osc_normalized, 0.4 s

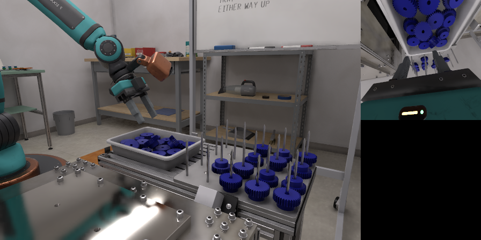R 657 48 127, 53 -7 -84, 19 98 3, 58. Camera 960 -615 300, -27 93 -25, 96 28 -1

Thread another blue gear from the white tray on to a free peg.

[-0.221, 0.117, -0.050, -0.019, -0.077, 0.017, -0.06]
